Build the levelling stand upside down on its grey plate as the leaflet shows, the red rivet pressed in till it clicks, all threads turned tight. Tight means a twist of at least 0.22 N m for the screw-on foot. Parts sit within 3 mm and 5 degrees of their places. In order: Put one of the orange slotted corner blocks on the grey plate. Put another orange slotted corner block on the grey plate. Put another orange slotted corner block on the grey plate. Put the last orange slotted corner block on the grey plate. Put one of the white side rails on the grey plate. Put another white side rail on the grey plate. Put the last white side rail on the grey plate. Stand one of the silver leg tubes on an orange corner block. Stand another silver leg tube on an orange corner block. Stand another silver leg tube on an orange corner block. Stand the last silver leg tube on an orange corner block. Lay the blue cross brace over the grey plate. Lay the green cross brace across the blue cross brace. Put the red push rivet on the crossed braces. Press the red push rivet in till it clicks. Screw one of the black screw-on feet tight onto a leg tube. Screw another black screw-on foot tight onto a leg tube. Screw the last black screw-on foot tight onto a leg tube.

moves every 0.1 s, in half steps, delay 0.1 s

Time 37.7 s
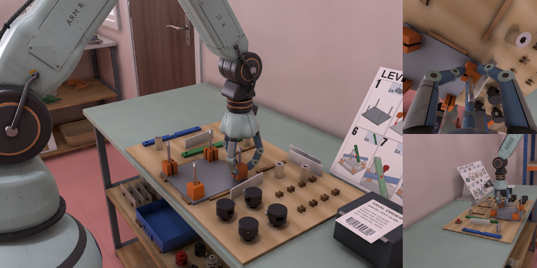C524 R520614449501600500553500415028t500481646i521511647m479511647e474483421

hold
hold
Rt500501500i494499498m506499498
R500500500t500499500i499500500m501500500
Rt500498500i502501500m498501500
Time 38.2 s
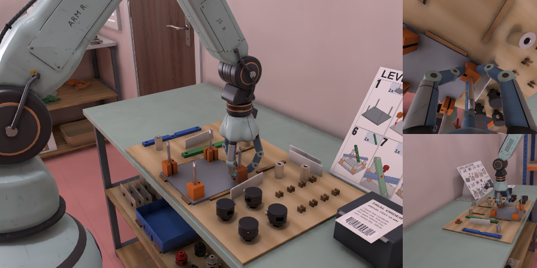C524 R520614449501600500553500415029t500480646i521511647m479511647e474483421

R500498500t500496500i504502500m496502500
R500486500t500490500i508505499m492505499
R501470498500502500500
R501444498500518500500i504503500m496503500
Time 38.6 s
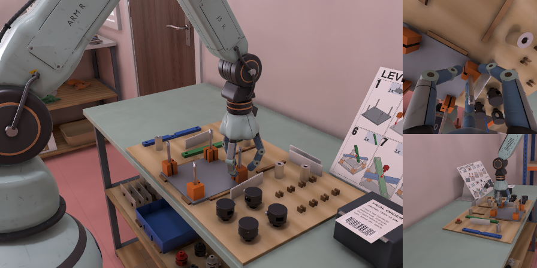C524 R520611449501600500553500415044t500472646i527515647m473515646e473482420

R503422497500536500500t500497500i501501500m499501500
R507410488500548500500i499500500m501500500
R513418477500554500500
R522466466500556500500
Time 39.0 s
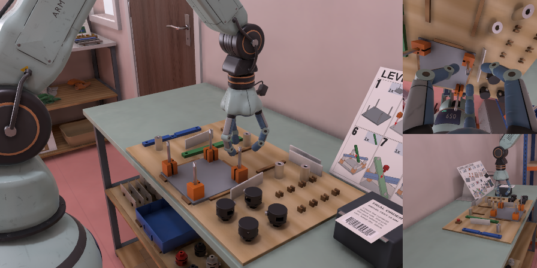C524 R522593446502600500522500402048t500469646i528516647m472516647e465473414

R529518461500556503500
R521562474500556503500
R510584488500554500500
R501574496500542500500
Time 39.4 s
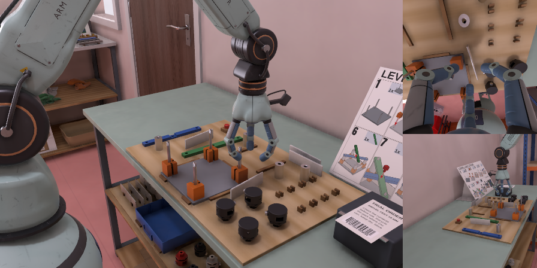C524 R526604441500600500480500402048t500469646i528516647m472516646e472479415

R498550499500528500500
R500524500
hold
R500500500500500500500
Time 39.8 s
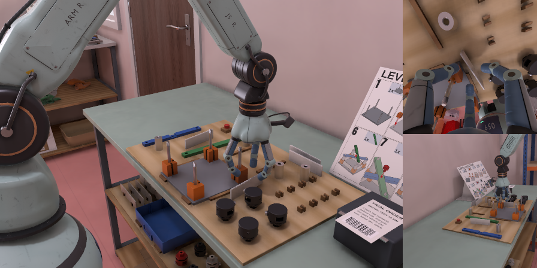C524 R526611440500600500468500405048t500469646i528516647m472516646e476482416

hold
Rt500505501i495497500m505497500
Rt500511501i489494500m510494500
R500502500t500511500m510494500
R498518499t500511500i489494500m511494500
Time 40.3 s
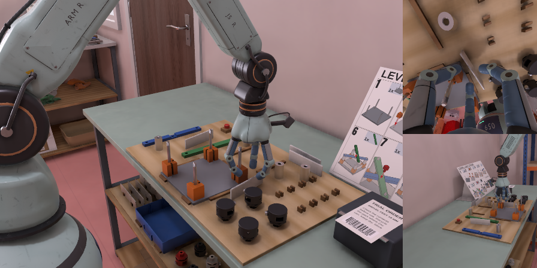C524 R526611440500600500468500405031t500477647i520512647m479512647e476482416

R498532499t500504499i496498499m504498499
R500532500t500507497i492496496m507496496
R500524500t500501499i498499499m502499499
R500512500t500504499i495497498m505497498
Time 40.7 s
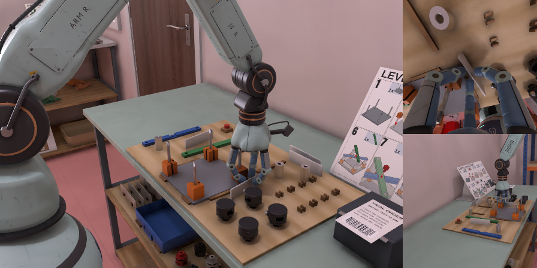C524 R526616440500600500468500405016t500484645i513508645m486508645e478485418

Rt500504499i494496498m506497498
hold
Rt500498501i502501501m498502501
Rt500500501i499500500m500500501
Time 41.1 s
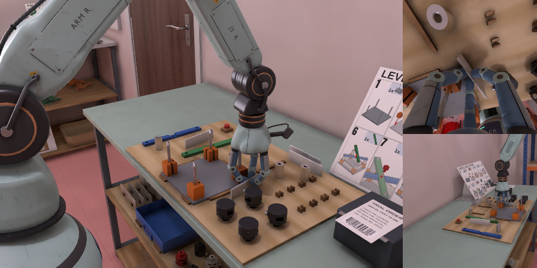C524 R526617440500600500468500405008t500487645i510506644m490505644e479486418

R500502500t500502499i496498498m503499499
Rt500504498
R500502500t500504498i495497498m505498498
Rt500503499
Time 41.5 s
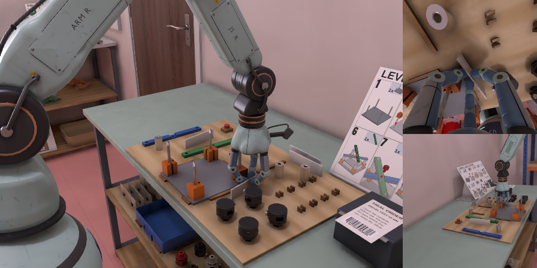C524 R526618440500600500468500405006t500488644i510506644m491505644e479486418

hold
Rm503499499
hold
R500496500
R500482500500502500500
R497466500
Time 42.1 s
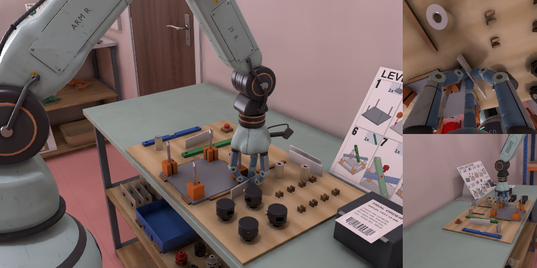C524 R526617440500600500468500405005t500489644i510506644m491504644e479486418

R493438502500504500500i495497498
R487416503498506499500
R476406504498506499500m503500499
R467406506498508499500
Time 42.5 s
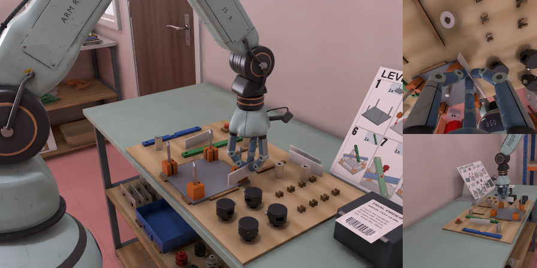C524 R525605440501600500465500406005t500489644i510506645m491504644e472478415

R455408508497508500500t500502499
R446424510497508500500i495497497
R447478511496508499500
R457538509496508499500m504500499
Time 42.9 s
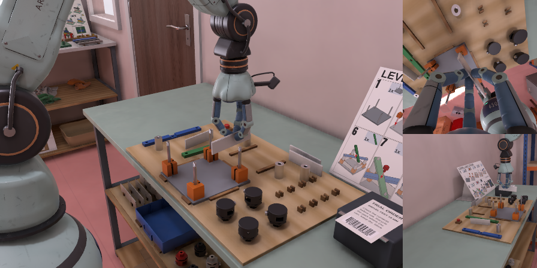C524 R513585442503600499458500409005t500489644i509505645m491503644e455467409

R476576504497508500500
R492592501498508499500
R498578499497504497500
R499552502
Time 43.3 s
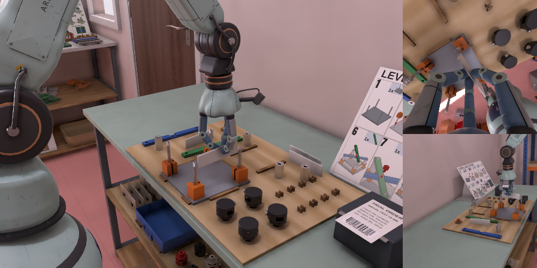C524 R509601443503600496453498412005t500489644i510505645m492503644e462473415

R499526502
R500508500
hold
hold
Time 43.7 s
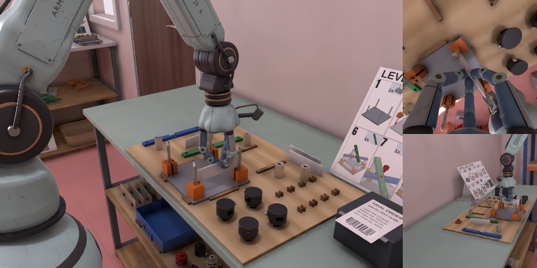C524 R509606443504600495453498412005t500489644i510505645m492503644e464474417

R500502497496498505500
R500504497494498511500i494496497
R501506498
R500506500497500503500t500502500
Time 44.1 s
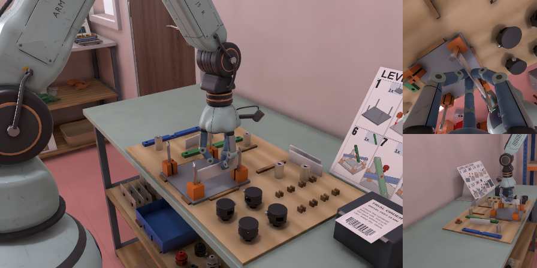C524 R509607443500600493454493411005t500489644i510505645m492503644e466476418

R502506501
hold
R502502501501500498500t500503499m505500498
R500504500504500495500i493496497
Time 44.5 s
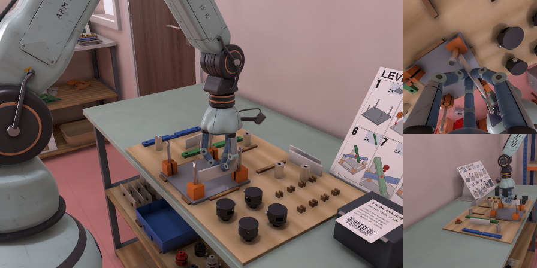C524 R509608443499600492454492411004t500489645i510505645m492503644e467477419

R498506499504500495500
R498508499504500495500i493496496
R498506499
hold
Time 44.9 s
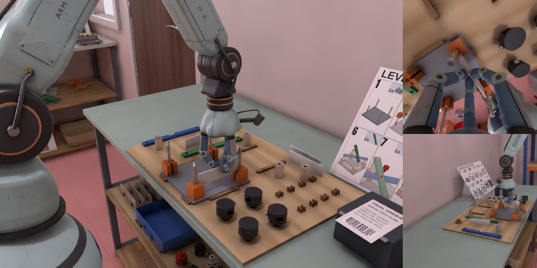C524 R509610443502600494454496411004t500490645i510505645m492503644e466476418

hold
R500516500
R500530500
R500530500m504501498
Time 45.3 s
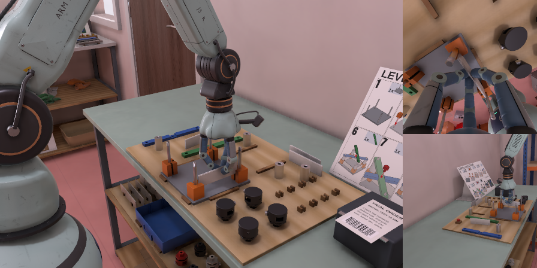C524 R509612442502600495454496411004t500490645i510505645m492503644e468478420

R500520500500498500500i493496496
R500510500
Rm504501499
hold
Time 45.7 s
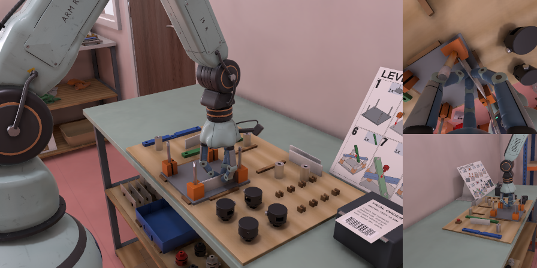C524 R509616443502600495455496411004t500490645i509505645m492503643e470480421

hold
Rt500501499i496498498m502501499
R500500500t500499500i500499500m500500499
Rt500498500i502501500m498501500
R500498500t500496500i504502500m496502500
R500484500t500490501i508505500m491506501
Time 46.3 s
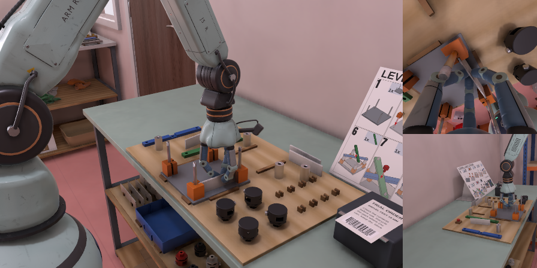C524 R509616443502600495455496411006t500489645i511506645m491503643e470480421

R500466500500498500500t500489501i509505501m490507502
R498442506500486500500i507504501
R497424516499474502500t500496501m495504502
R492424535499466502500
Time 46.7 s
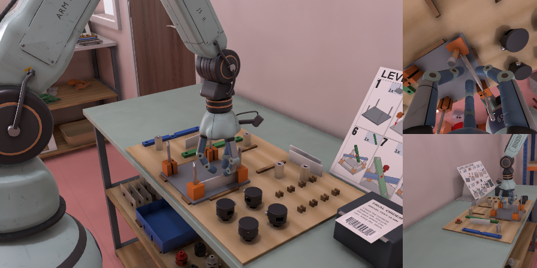C524 R509608443503600495459496409026t500478646i519511646m482509645e465476418

R489436555500464503500
R486458574502464504500
R485480583502464504500
R482492589500462503500
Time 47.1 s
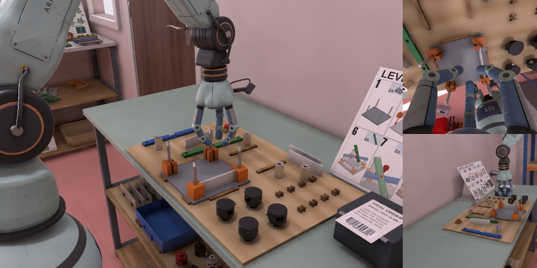C524 R506594456502600496488496401030t500477646i520511646m480511646e458472418

R481498590500464503500
R481502590503464503500
R482500589503464503500
R484500587503464503500
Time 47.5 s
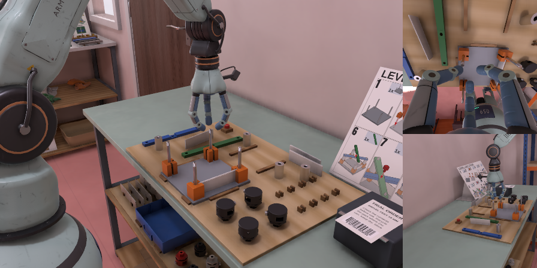C524 R502593474502600496513496401030t500477646i520511646m480511646e458476425

R482504589503464503500
R484514587503464503500
R483528581502464501500
R487552567503464500500
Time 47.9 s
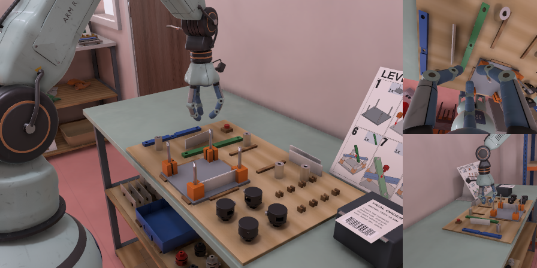C524 R498594493501600498539497408030t500477646i520511646m480511646e459482435

R491568546504466501500
R494566526504470501500
R498552509504478501500
R500528503503488500500
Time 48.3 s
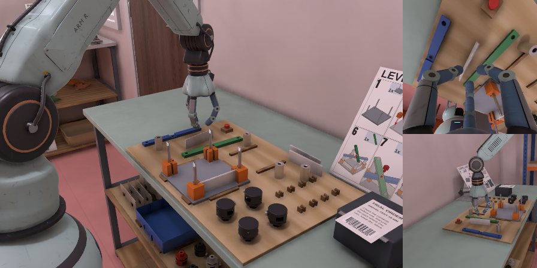C524 R496608505501600499563499422030t500477646i520511646m480511646e462494445

R501508498
hold
R500500500
R500502500t500505500i496498500m503498500
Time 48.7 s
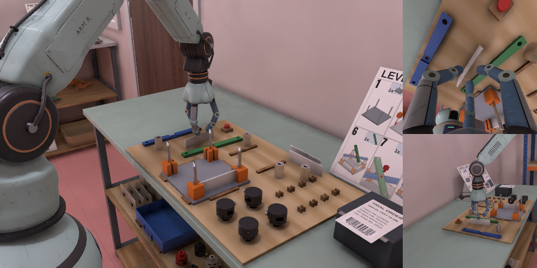C524 R496611505501600500565500424030t500477646i520511646m480511646e462494446

R500510500
R500520500t500505500m504498500
R499526502t500505500i496498500m504498500
R499526502t500505500i496498500m504498500
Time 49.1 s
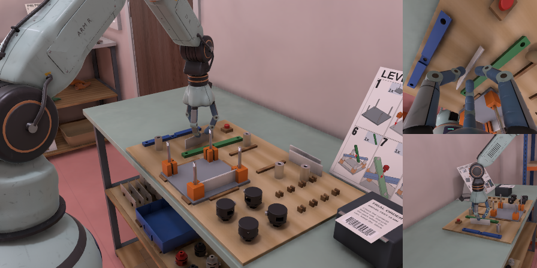C524 R496614505501600500565500424022t500482646i517509646m483509646e463495446

R500520500t500505500m504498500
R500514500t500505500i496498500m504498500
Rt500505500i496498500m504498500
R500502500t500505500i496498500m504498500
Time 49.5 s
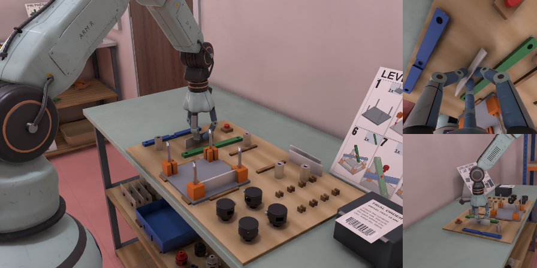C524 R496618505501600500565500424010t500489647i512507646m488507646e463498448

Rt500499500i496497500m504498500
Rt500499500i501500500m504497500
Rm505496500
Rm505497500
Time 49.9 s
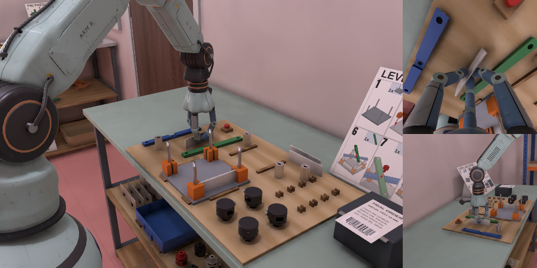C524 R496618505501600500565500424008t500488647i511507647m491506647e463498448

Ri501500500m505496499
Rt500505498i495497498m504497497
Rt500508496i491494495m507495494
R500496500i491495495m507495494
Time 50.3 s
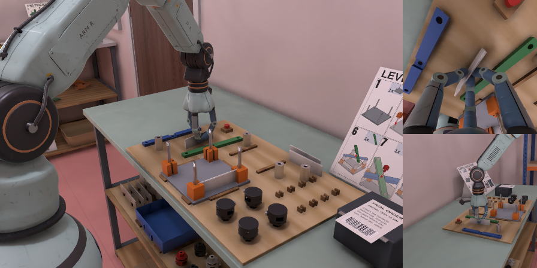C524 R496618505501600500565500424003t500488647i509506646m495505646e463498448

R500482500t500508496m507494495
R499466494500502500500i494496498m506494496
R496446473500504500500t500507497i494496497
R492430450500506500500
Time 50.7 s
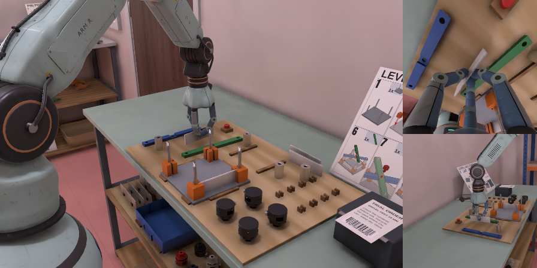C524 R495611503501600500564500423002t500489647i508505646m495505646e462493444

R490426433502506501500
R490426427500506503500
R488428426500506503500
R486428425500506503500
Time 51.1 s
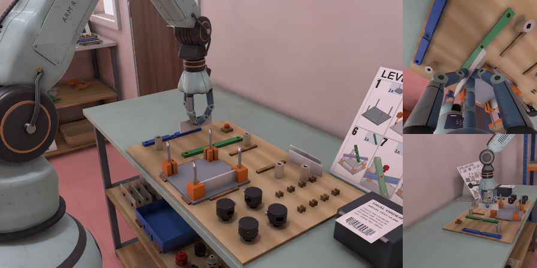C524 R493594487500600502561501421002t500489647i508505645m495505646e456477430

R486432425500506503500
R489444424500508503500
R491492431500508503500
R493544445500506503500
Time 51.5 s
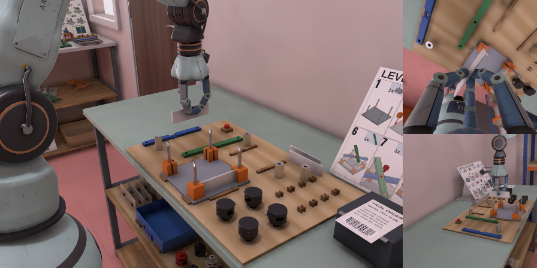C524 R490585471499600504556504417002t500489647i507505645m495505646e450468416

R497580469500506503500
R499594489502506501500
R500578497502504501500
R500552500502502501500
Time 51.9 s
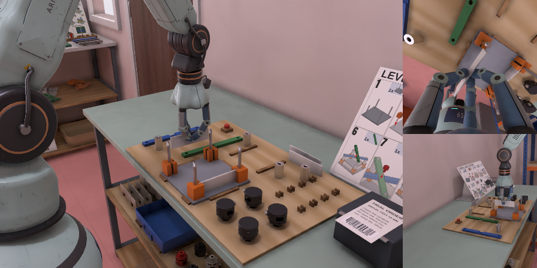C524 R490601467497600505553505416002t500489647i507505645m495505646e455472421

R498526499503500500500t500508496m505495496
hold
hold
hold
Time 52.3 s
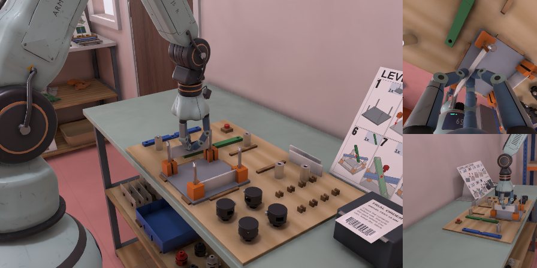C524 R490606467497600506553506416002t500489647i507505645m495505646e458475424

R502502501499496504500
R500504503497494507500
R500506503
R502508501
